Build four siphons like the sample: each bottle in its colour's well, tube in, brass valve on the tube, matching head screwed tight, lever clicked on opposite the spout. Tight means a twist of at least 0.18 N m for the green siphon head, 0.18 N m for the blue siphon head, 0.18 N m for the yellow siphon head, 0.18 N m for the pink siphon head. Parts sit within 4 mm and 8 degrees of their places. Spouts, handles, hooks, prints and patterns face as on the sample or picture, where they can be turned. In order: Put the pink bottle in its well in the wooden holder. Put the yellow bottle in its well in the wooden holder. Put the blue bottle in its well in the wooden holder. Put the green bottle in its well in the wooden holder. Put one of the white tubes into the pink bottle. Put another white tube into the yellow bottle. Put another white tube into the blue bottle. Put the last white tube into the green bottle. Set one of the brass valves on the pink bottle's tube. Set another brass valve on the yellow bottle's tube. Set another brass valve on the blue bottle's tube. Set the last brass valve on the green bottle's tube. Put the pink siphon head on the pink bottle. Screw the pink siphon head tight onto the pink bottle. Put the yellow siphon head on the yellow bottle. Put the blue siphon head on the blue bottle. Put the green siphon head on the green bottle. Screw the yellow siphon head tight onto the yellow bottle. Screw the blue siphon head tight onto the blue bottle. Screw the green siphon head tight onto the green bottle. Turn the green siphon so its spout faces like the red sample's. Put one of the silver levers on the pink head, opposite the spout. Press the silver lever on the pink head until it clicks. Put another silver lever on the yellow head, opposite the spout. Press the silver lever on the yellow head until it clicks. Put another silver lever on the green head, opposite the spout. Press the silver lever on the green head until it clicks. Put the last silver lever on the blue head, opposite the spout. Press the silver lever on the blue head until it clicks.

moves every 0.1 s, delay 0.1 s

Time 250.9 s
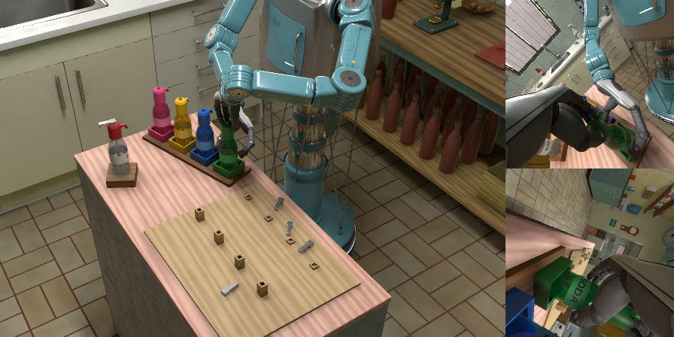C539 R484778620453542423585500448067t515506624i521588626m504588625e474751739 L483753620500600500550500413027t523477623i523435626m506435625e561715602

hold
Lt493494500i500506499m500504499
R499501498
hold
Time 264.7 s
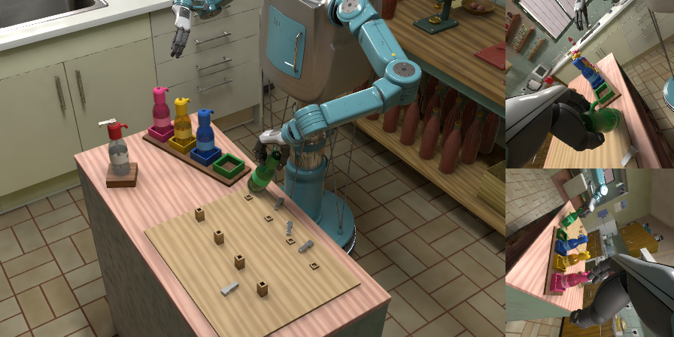C539 R438743708462589473522481404067t515506624i521588626m504587626e459745799 L514764587494600501584506445032t515478624i524428626m506433626e597709602

hold
hold
hold
Lt500490498i499509498m500509496
Lt500488498i499510498m500510496
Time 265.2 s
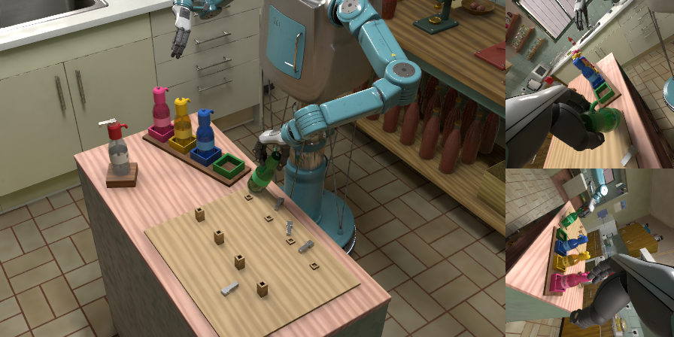C539 R438743707462589473522481404067t515506624i521588626m504587626e459745799 L514764587494600501584506445032t515478624i524428626m506433626e597709602

Lt500487498
Lm500510496
L500504501498500498500
L497503504496501495500
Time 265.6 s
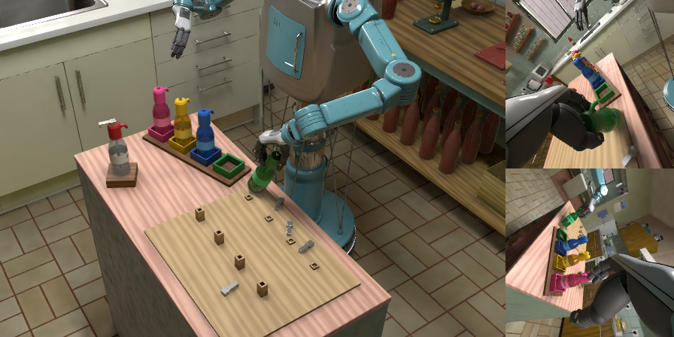C539 R438743707462589473522481404067t515506624i521588626m504587626e459745799 L513764587494600501584506445031t515477624i525428626m506433625e597709602

L494501507494501493500
L491501508493501492500
L491501509493500492500
L491501509493500492500
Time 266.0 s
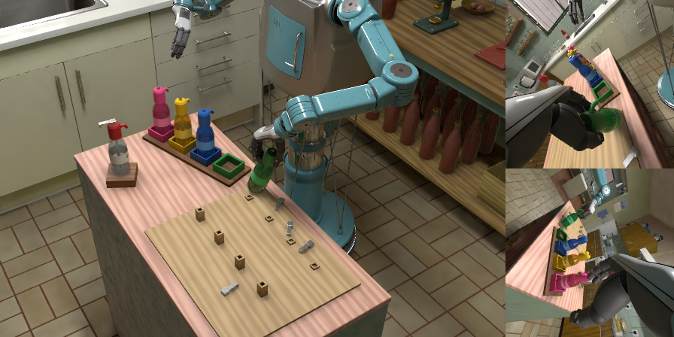C539 R438743707462589473522481404067t515506624i521588626m504587626e459745799 L511763590502600494584495445031t515477624i525429626m506433625e595709601

L492501509493501492500
L491501509493501492500t501489498m499511495
L491501508493500492500
L491501509493500492500
